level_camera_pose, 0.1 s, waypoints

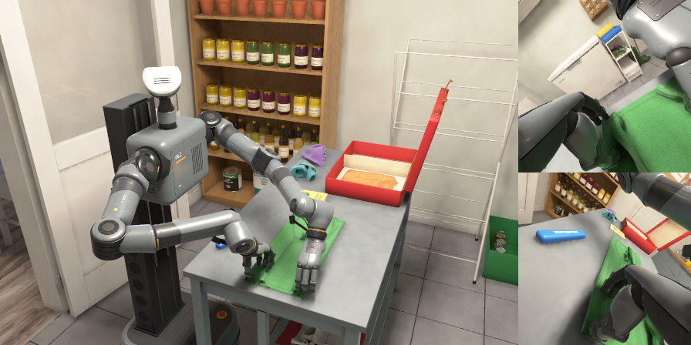R -26 919 1163, 1 100 3, 53 -3 85, 53, tips 17 12 124, 27 82 125, 6 82 125, -16 82 121. L 129 916 1094, -1 100 -3, 31 4 95, 54, tips 17 -12 123, 27 -82 125, 6 -82 124, -16 -82 121. Base. Camera 1748, -1 44 90, 100 2 0
R494730541501600503553497585053t500500500i500500500m500500500r500500500 L532729523499600497531504595054t500500500i500500500m500500500r500500500 B500500500

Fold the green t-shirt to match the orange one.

R494733541501600503554497584053m500499500 L532732523499600497531504595054i500499500 B500500501
